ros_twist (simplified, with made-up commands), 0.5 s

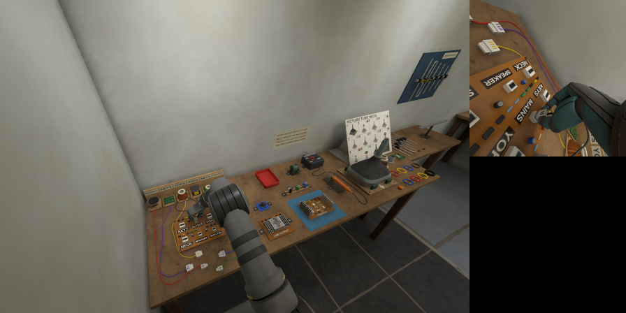R 576 87 805, 23 4 -97, 3 100 5, 2, tips 11 29 104, 14 50 105, 6 38 53. Base. Camera 19 125 1543, 74 -31 -59, -39 -92 0

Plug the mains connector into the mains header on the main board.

twist: {linear: {x: -0.001, y: -0.001, z: -0.008}, angular: {x: 0.00, y: -0.09, z: 0.00}}
gripper: {position: 0.000}
thumb: {thumb_x: 0.000, thumb_y: 0.000, thumb_z: 0.000}
index: {index_x: 0.001, index_y: -0.003, index_z: -0.002}
middle: {middle_x: 0.000, middle_y: 0.000, middle_z: 0.000}
cmd_vel: {linear: {x: 0.000, y: 0.000}, angular: {z: 0.000}}
